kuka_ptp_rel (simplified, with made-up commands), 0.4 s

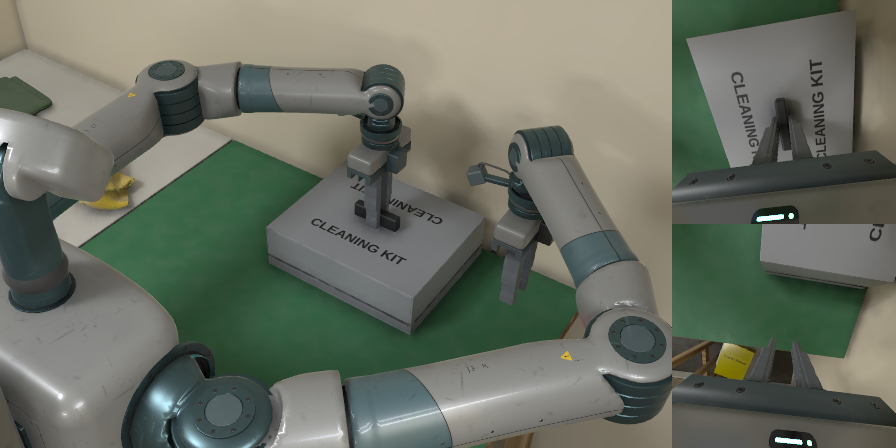R joints 95 48 -86 95 93 -97 -43, 637 -313 142, 0 0 -100, 100 0 0, 29. L joints 92 7 -89 68 91 -92 -29, 699 -18 103, 0 0 -100, 100 0 0, 18. Torso joints 617. Base. Camera -268 -618 1048, 62 44 -65, 58 -81 0

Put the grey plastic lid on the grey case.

R: PTP_REL {A1 -0.16, A2 0.02, A3 -0.06, A4 0.05, A5 -0.12, A6 0.17, A7 0.01}
L: PTP_REL {A1 0.02, A2 0.08, A3 -1.32, A4 0.02, A5 0.52, A6 1.21, A7 -0.09}
L: GRIP(0.1)
SET_torso({t1 2.0})
